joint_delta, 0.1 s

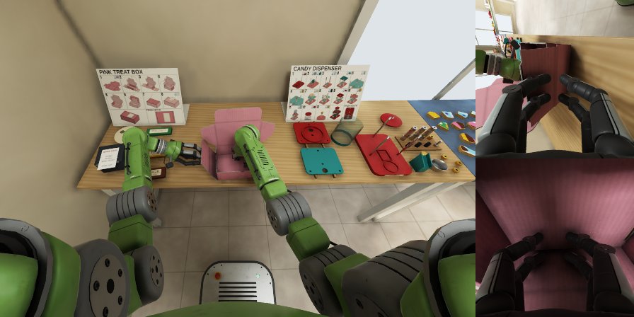R joints -19 11 45 38 21 -88 -48, 637 -27 875, 34 3 -94, -6 100 0, 34, tips 19 -25 147, 18 25 147, -18 25 147, -18 -25 147. L joints 21 10 55 21 97 -125 -58, 567 174 952, 8 -81 -58, -5 57 -82, 12, tips 19 14 146, 18 -14 146, -18 -14 146, -18 14 147. Torso joints 771. Base. Head 0 55. Camera 104 1 1607, 57 0 -82, 0 -100 0

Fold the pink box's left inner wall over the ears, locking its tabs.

R501500494498498507497505t501497501i500503501m500500500r500500499 L469480512506533528507499t500500500i500500500m500499500r500500500 B500500500
